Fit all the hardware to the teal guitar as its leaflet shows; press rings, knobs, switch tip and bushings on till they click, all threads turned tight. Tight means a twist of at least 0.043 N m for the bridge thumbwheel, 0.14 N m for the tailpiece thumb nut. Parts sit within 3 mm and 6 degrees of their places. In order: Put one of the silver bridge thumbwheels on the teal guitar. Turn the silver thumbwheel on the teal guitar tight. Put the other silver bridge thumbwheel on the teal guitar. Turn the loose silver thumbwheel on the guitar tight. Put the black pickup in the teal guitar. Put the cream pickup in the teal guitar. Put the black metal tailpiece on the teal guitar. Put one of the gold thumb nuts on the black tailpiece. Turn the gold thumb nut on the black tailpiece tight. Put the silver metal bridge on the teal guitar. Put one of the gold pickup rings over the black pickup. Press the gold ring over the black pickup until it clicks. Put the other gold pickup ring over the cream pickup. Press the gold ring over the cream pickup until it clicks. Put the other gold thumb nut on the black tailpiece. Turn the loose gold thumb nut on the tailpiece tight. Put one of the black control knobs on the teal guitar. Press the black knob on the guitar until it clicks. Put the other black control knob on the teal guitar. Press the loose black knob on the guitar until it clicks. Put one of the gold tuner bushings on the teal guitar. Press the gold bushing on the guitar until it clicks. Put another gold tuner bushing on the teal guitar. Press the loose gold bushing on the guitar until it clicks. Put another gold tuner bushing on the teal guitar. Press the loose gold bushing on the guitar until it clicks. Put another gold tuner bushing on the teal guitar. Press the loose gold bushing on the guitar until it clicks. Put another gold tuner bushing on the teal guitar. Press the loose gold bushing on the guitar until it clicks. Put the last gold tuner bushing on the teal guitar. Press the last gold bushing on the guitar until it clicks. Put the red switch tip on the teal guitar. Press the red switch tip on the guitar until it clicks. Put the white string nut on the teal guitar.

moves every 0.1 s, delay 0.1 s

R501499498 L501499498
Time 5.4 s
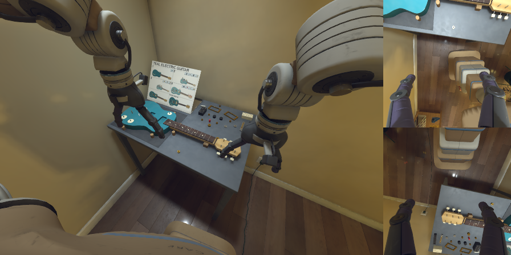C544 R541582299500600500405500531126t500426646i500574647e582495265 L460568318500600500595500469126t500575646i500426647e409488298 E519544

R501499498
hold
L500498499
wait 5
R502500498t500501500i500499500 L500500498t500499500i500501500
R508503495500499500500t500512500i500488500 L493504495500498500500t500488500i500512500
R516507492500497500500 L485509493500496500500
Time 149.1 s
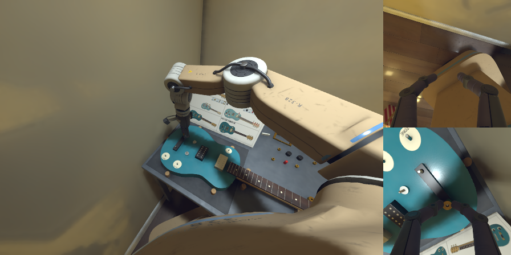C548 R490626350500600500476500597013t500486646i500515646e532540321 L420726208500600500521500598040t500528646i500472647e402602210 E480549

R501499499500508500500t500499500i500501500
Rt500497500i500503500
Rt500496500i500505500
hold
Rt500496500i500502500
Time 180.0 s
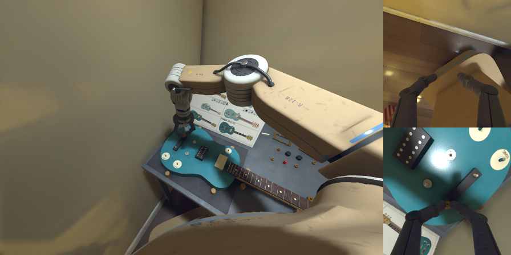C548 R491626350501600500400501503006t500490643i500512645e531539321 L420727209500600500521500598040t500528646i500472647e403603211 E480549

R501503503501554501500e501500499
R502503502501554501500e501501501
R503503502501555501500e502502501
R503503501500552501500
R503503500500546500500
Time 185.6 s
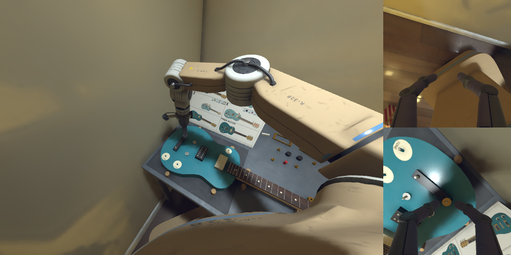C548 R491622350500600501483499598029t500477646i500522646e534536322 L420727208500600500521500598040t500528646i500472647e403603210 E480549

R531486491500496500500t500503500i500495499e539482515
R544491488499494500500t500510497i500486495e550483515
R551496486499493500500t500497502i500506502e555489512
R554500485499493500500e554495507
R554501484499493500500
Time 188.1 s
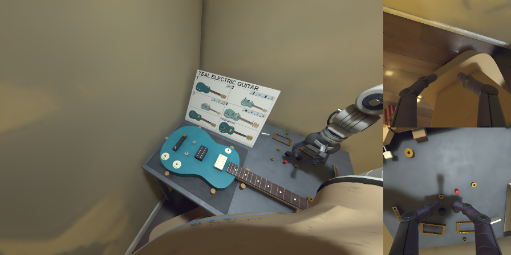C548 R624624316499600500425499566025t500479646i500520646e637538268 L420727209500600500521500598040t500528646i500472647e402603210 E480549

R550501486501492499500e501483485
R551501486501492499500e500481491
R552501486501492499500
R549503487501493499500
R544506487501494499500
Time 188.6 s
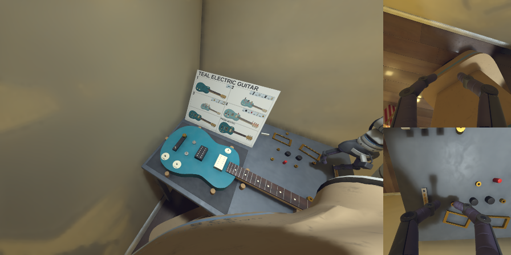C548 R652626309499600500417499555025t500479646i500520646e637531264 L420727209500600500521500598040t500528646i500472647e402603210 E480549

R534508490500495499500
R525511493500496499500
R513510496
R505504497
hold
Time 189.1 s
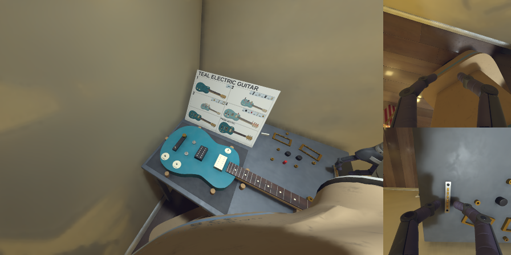C548 R664631306500600500414499550025t500479646i500520646e637533268 L419727209500600500521500598040t500528646i500472647e402603210 E480549

hold
R499499500
hold
hold
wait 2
R498497499
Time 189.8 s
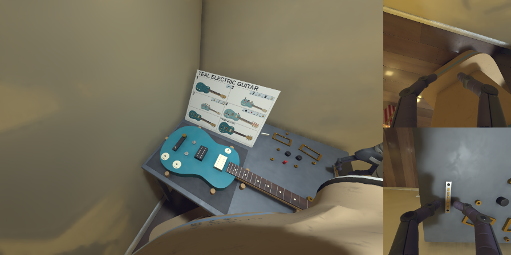C548 R664631306500600500414500551025t500479646i500520646e637533268 L419727209500600500521500598040t500528646i500472647e402603210 E480549

R497497499
hold
hold
R500508501500499500500
R501517503
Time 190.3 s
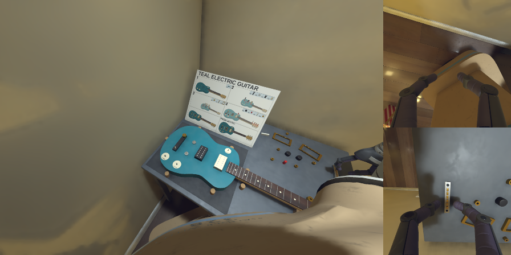C548 R663633307500600500413500550025t500479646i500520646e637533268 L420727209500600500521500598040t500528646i500472647e402603210 E480549

R501519502
R500516501
R499511499
R499506498
R499502499
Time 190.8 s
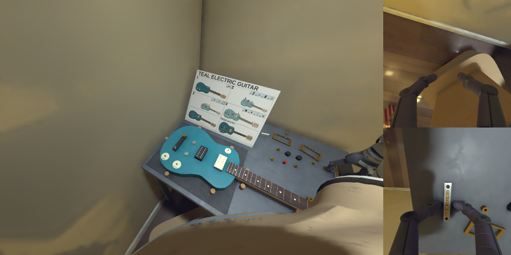C548 R663641307500600500413500550025t500479646i500520646e636536273 L419727209500600500521500598040t500528646i500472647e402603210 E480549

hold
hold
Rt500504500i500496500
hold
Rt500504500
Rt500504500i500496500
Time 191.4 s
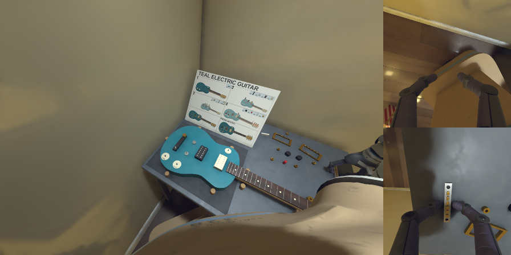C548 R664641307500600500413500550019t500481646i500517646e636536273 L420727209500600500521500598040t500528646i500472647e402603210 E480549

Rt500505500i500496500
R498500500
Rt500505500i500496500
Rt500505500i500496500
Rt500505500i500501500
Rt500503499i500497499
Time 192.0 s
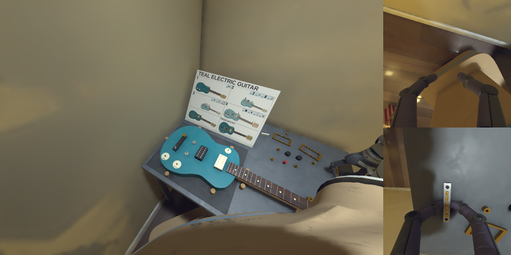C548 R664641307501600500413501550012t500486646i500514647e636536273 L420727209500600500521500598040t500528646i500472647e402603210 E480549

Rt500507497i500490496
Rt500510495i500484493
Ri500484493
Rt500511496
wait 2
R498497500
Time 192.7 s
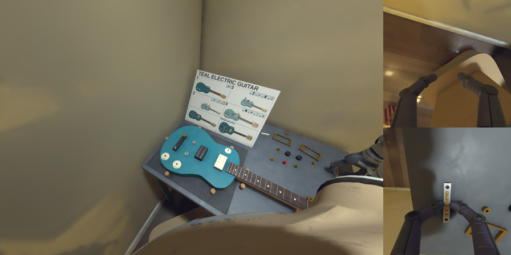C548 R664641307500600500413500550009t500486646i500512646e636536273 L420727209500600500521500598040t500528646i500472647e402603210 E480549

R498495500
R499490499
R498485499500499500500
R492481501500495500500
R483478503500489501500
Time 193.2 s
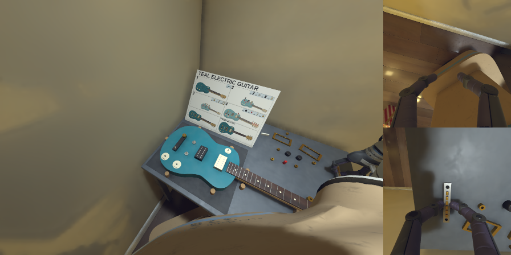C548 R662636308500600500412500547009t500487646i500512646e636534270 L419727209500600500521500598040t500528646i500472647e402603210 E480549

R469480506500479500500
R457484509500470500500
R452489511500467500500e500498497
R450492511500466500500e500501501
R450494512500466501500e499503508
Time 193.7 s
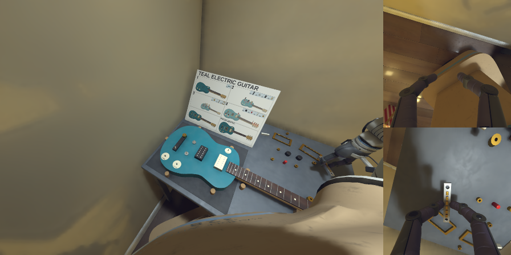C548 R641628313501600500400501497009t500487646i500512646e637531267 L420727209500600500521500598040t500528646i500472647e401603210 E480549

R450496512500466501500
R449497512500465501500
R450497511500465500500
R451497510500467500500
R449497511500466501500
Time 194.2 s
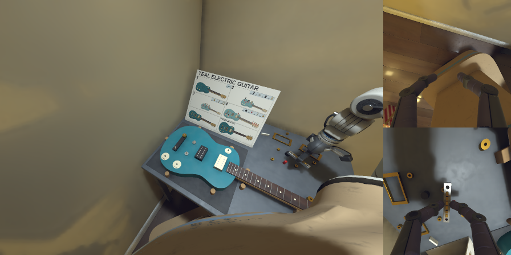C548 R614627319500600501422501438009t500487646i500512646e635534277 L420727209500600500521500598040t500528646i500472647e402603210 E480549

R449497512500465501500
R451496511500466500500
R451495511500467500500
R452494511500467500500
R454494510500469501500e476508537
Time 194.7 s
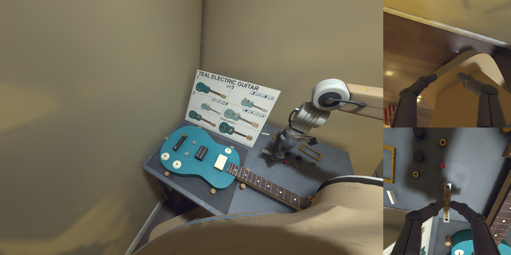C548 R587626326500600500475500403009t500487646i500512646e626542295 L420727208500600500521500598040t500528646i500472647e402603210 E480549

R459495509500472501500e476501533
R468494507500478500500e478499527
R477495504500484500500e483499519
R487497502500491500500e490498511
hold
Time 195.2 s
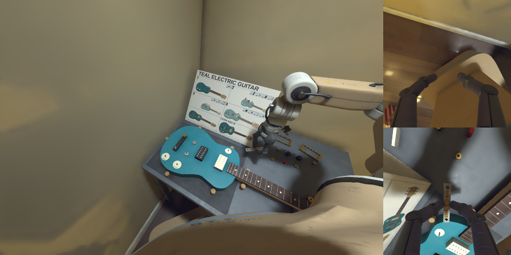C548 R572625329500600500512500401009t500487646i500512646e617542307 L420727208500600500521500598040t500528646i500472647e402603210 E480549

hold
hold
hold
hold
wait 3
B498501505
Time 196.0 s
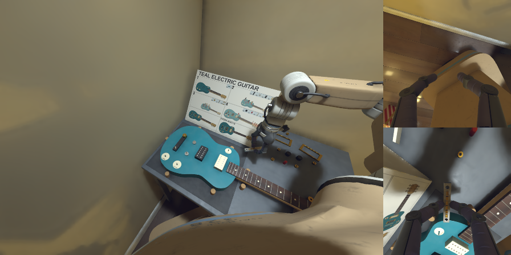C548 R572624329500600500512500401009t500487646i500512646e617542307 L420727208500600500521500598040t500528646i500472647e402603210 E480549

B493503519
B486506537
R499498497 B480508549
B480508550
B484506542
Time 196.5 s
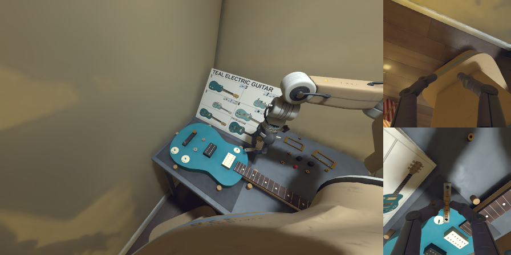C548 R572624329500600500512500401009t500487646i500512646e617542308 L420727208500600500521500598040t500528646i500472647e402603210 E480549

B490504526
hold
hold
hold
hold
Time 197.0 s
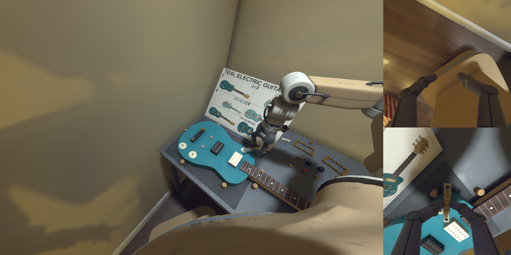C548 R572625329500600500512500401009t500487646i500512646e617542307 L420727208500600500521500598040t500528646i500472647e402603210 E480549

hold
hold
hold
R494497501500497500500
R488495504500493500500e490497510
R481494506500490500500e485491515
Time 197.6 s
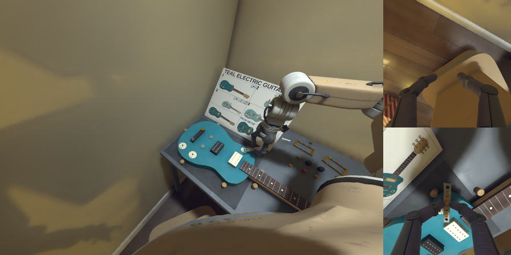C548 R570624330500600500515500401009t500487646i500512646e615541309 L420727208500600500521500598040t500528646i500472647e402603210 E480549

R476493508500488500500e479490519
R471492509500485500500e474490521
R468493509500483501500e472487522
R466495508499484501500e469485520
R464495509500483501500e464483518
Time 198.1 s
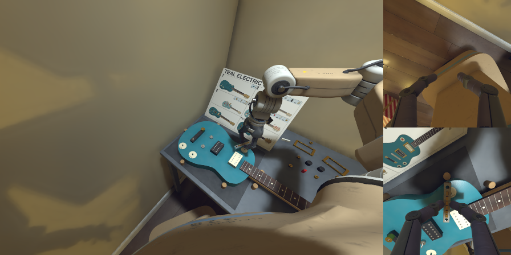C548 R556622335499600499540499408009t500487646i500512646e601535320 L420727208500600500521500598040t500528646i500472647e402603210 E480549

R462495509500483501500e462480517
R459495509500484500500e457482516
R456494510501484500500e456489514
R455494510501485500500e456494510 Le499500501
R458496510501487500500
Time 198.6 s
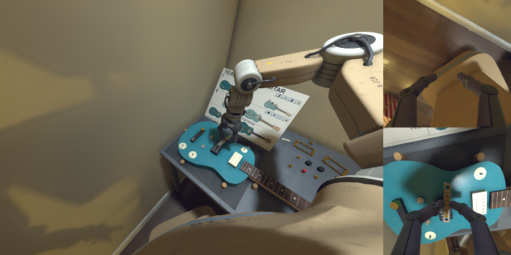C548 R534620340500600499566499425009t500487646i500512646e578528327 L420728208500600500521500598040t500528646i500472647e403603210 E480549

R464500509502489500500
R474505506502492500500
R485511503501495500500
R493508502
hold
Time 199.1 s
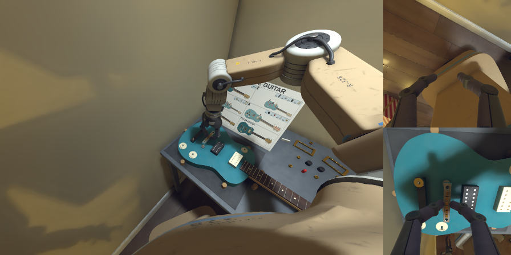C548 R519623344501600500577499436009t500487646i500512646e564529329 L420727208500600500521500598040t500528646i500472647e403603210 E480549

hold
hold
hold
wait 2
R502498499
hold
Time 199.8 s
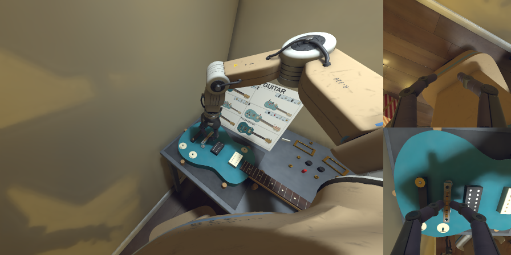C548 R519623344500600500577500436009t500487646i500512646e565529329 L420727208500600500521500598040t500528646i500472647e403603210 E480549

R501499499
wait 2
R501500498500500501500
R501502498500501502500
R501502498
R501502498
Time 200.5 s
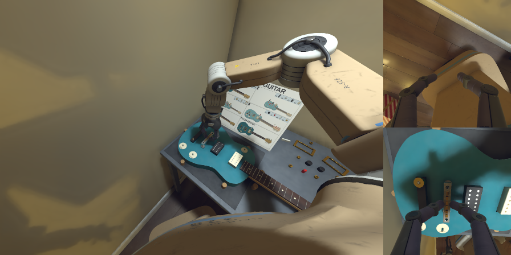C548 R519624344499600500576501435009t500487646i500512646e566530329 L420727208500600500521500598040t500528646i500472647e403603210 E480549

R501503499
R501504499
R501506499
R501508499
R500507500
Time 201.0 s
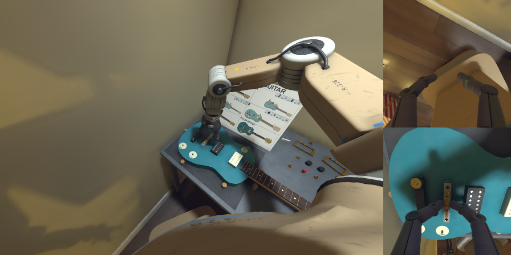C548 R520627344499600500576501435009t500487646i500512646e566532329 L420727208500600500521500598040t500528646i500472647e403603210 E480549

R500503499
R501501499
hold
R501499499
hold
Rt500508496i500489496
Rt500503499i500496499
Rt500499500i500501500
Rt500497500i500503500
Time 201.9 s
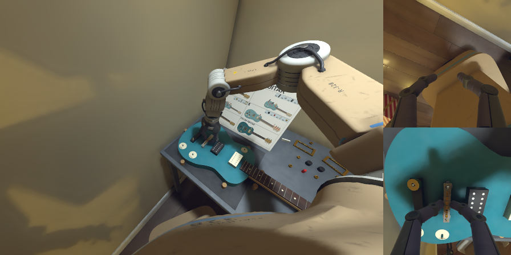C548 R520629344499600500576501435011t500486646i500513646e565533329 L420727208500600500521500598040t500528646i500472647e403603210 E480549

Rt500495500i500505500
hold
hold
Ri500502500
hold
R501496499
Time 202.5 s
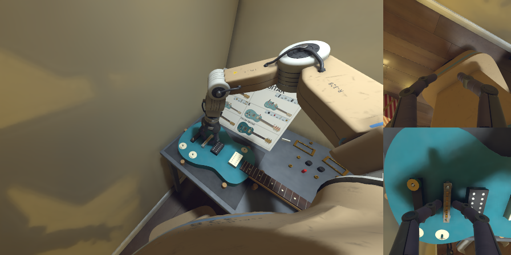C548 R520629344499600500576501435021t500481646i500518646e565533329 L420727208500600500521500598040t500528646i500472647e403603210 E480549

R501493499
R500488499
R502484499t500494500i500506500
R510482497500501500500t500482500i500518500
R521483495500502500500t500471500i500529500
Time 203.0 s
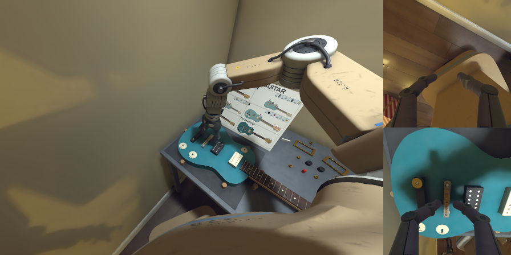C548 R521623343499600500576501435032t500475646i500523646e568530329 L420727208500600500521500598040t500528646i500472647e403603210 E480549

R536487492500503500500t500465500i500536500
R547493489499504500500
R552497488499505500500
R552500488499504500500
R552501488500504500500e545500481
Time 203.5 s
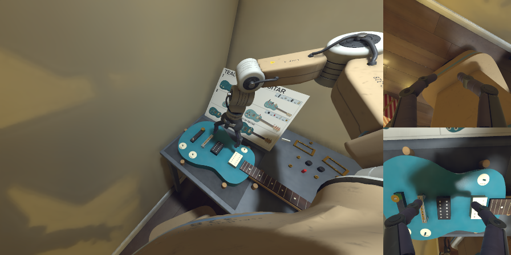C548 R544620339498600500571501430102t500440646i500559647e592528323 L420727208500600500521500598040t500528646i500472647e402603210 E480549

R552502488500504500500
R552502487499503500500
R551502487499503499500
R552502487500503499500
R551502488
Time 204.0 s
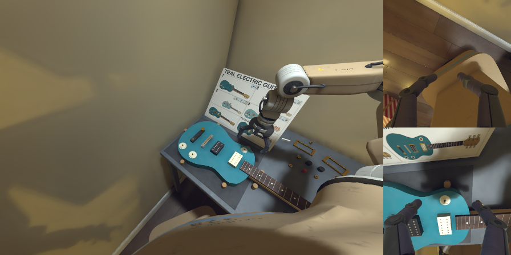C548 R573621332498600500567501425103t500440646i500559646e616531308 L420727208500600500521500598040t500528646i500472647e402603210 E480549

R550502488500502500500
R550501488
R550501488500502499500
R551501488500502499500
R551501489500502499500
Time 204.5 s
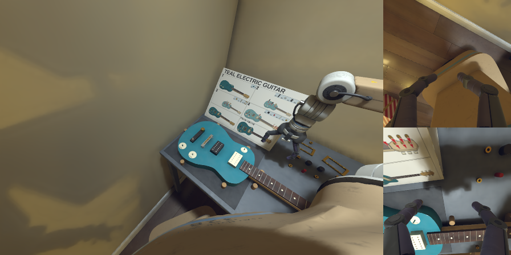C548 R600623327497600500564502423103t500440646i500559646e631539286 L420727208500600500521500598040t500528646i500472647e402603210 E480549

R550501489500502499500
R550501489500503499500e509502474
R552501490500503499500e506494479 Le500500500
R551500491500503498500e505490484
R551500492500503498500e504491490
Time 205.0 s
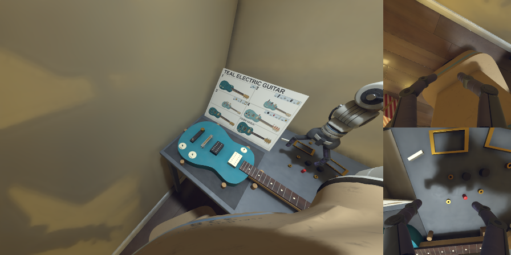C548 R628624322498600499560501420103t500440646i500559646e636539273 L420727209500600500521500598040t500528646i500472647e402603210 E480549

R551499493501503499500e501488495 Le500500499
R552500493501504499500e499487500
R552501494500504498500e499491507
R550502495500504498500e497497514
R547505495501504498500
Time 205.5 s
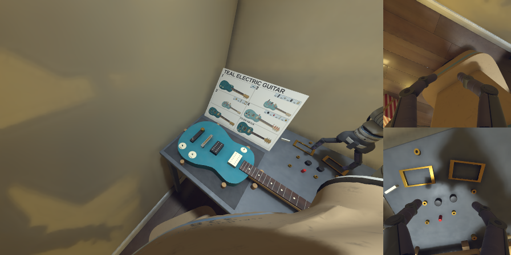C548 R656625319498600499554500416103t500440646i500559646e635535275 L420727209500600500521500598040t500528646i500472647e402603210 E480549

R540507496501504498500
R529510497500503499500
R519512498500502499500
R509507499
hold
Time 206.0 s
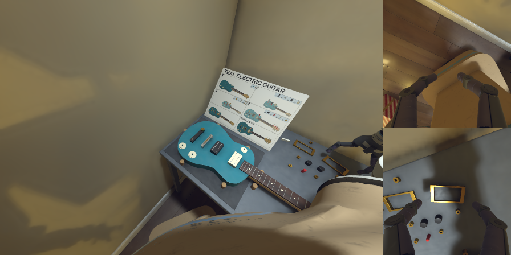C548 R670631317499600500550500414103t500440646i500559646e632540284 L419727208500600500521500598040t500528646i500472647e402603210 E480549

hold
hold
hold
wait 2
R498498499
hold
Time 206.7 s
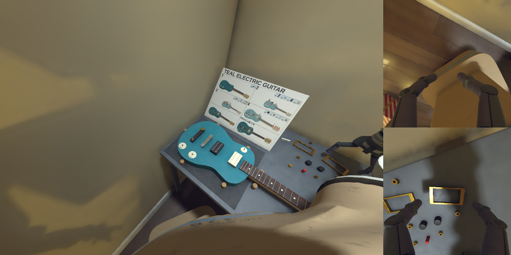C548 R670631318500600500550500413103t500440646i500559646e632539284 L419727208500600500521500598040t500528646i500472647e402603210 E480549

hold
hold
R500508499
R500518499
R500520499
R499517499
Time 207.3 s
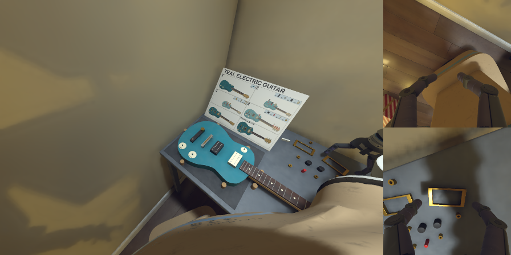C548 R670636318500600500550500414103t500440646i500559646e631542286 L419727208500600500521500598040t500528646i500472647e402603210 E480549

R500512499
R500507499
R500502499
hold
hold
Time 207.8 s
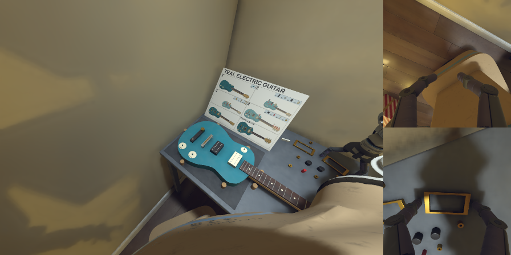C548 R671641318500600500550500413103t500440646i500559646e631544287 L420727208500600500521500598040t500528646i500472647e402603210 E480549

Rt500506500i500494501
Ri500494500
hold
Ri500494500
Ri500493500
Rt500503500i500493501
Rt500498500i500493501
Ri500493501
Ri500493501
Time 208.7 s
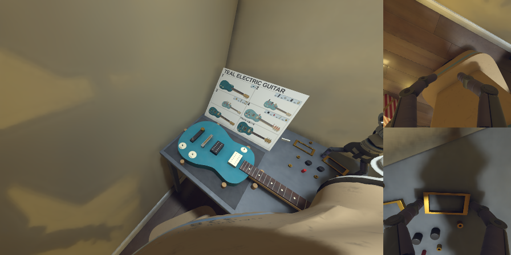C548 R671641317500600500550499413094t500442646i500553646e631544287 L420727209500600500521500598040t500528646i500472647e402603210 E480549

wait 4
Rt500505501
Rt500509501i500489501
Rt500510501i500487501
hold
Rt500507500i500488500
hold
R498500500t500507500
hold
hold
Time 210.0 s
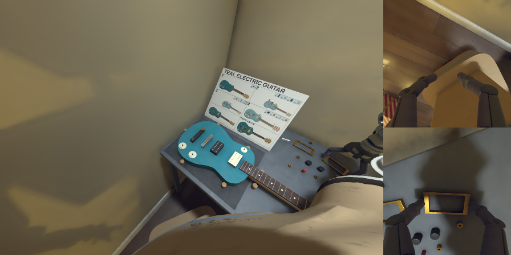C548 R671641318500600500550500413088t500447646i500551646e631544287 L420727209500600500521500598040t500528646i500472647e402603210 E480549

R498497500
R499494500
R500490499t500507500i500487500
R498485499501500500500
R489481500501497500500
R478480501500492500500
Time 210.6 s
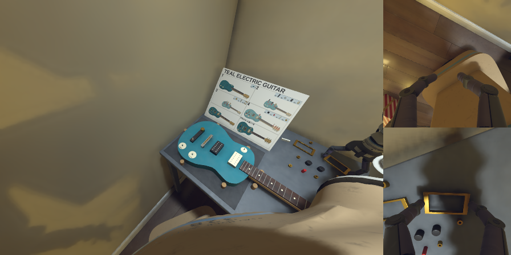C548 R670637318500600500550500414088t500446646i500550646e632540284 L419727208500600500521500598040t500528646i500472647e402603210 E480549

R466481502500487500500
R457485504500483500500
R453489505500482501500
R452492505500481501500e502499492
R451493505500481501500
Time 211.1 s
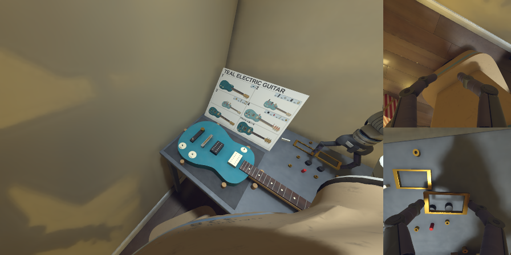C548 R650629320501600501572500431088t500446646i500550646e636534274 L419727209500600500521500598040t500528646i500472647e402603210 E480549

R451493506500481501500
R452494505499481501500
R452495505499481501500
R451494505500481500500
R451494505500482500500
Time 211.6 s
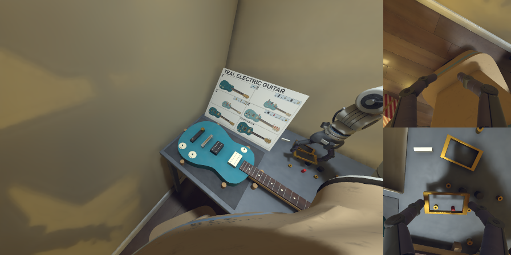C548 R624627324500600500592500461087t500446646i500550646e635535278 L420727208500600500521500598040t500528646i500472647e402603210 E480549

R453494505500482501500
R453495505500481501500
R452494505500481500500
R451494505500481500500
R453494505499482501500
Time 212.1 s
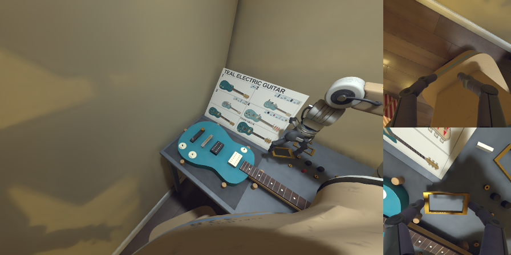C548 R598625327501600501600499495087t500446646i500550646e629539291 L420727208500600500521500598040t500528646i500472647e402603210 E480549

R452494505499482501500e479505535
R451494505500481500500e475498537
R451494505500481500500e470494538
R452494505500481500500e467492536
R453494505500482501500e465488534
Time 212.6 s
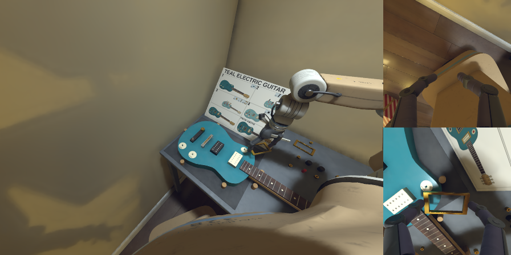C548 R572622330500600500595500530087t500446646i500550646e615538310 L420727208500600500521500598040t500528646i500472647e402603210 E480549

R453495504500482501500e461483531 Le501500501
R452495504500481500500e455479529
R452495505500481500500e453478525
R453497505500482501500e453481520 Le500500500
R457499505500483501500e454486515
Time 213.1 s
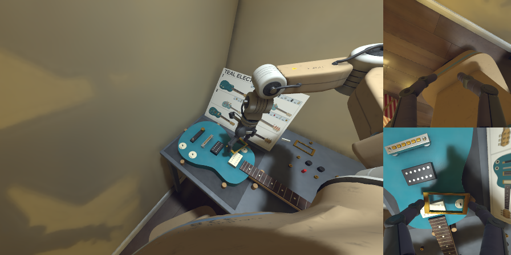C548 R547620332501600500580499560087t500446646i500550646e591527324 L420726208500600500521500598040t500528646i500472647e402602210 E480549

R461502504500484501500
R471508503500488501500
R481510502500493501500
R491507500501496500500
hold
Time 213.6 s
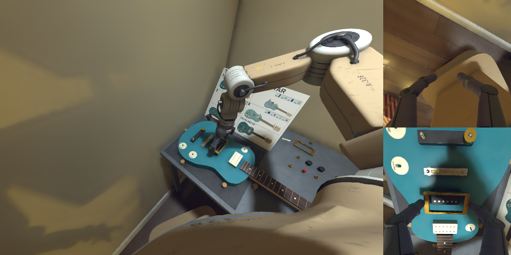C548 R531624334500600500564500577087t500446646i500550646e577528328 L420727208500600500521500598040t500528646i500472647e402603210 E480549

hold
hold
hold
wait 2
R502499499
hold
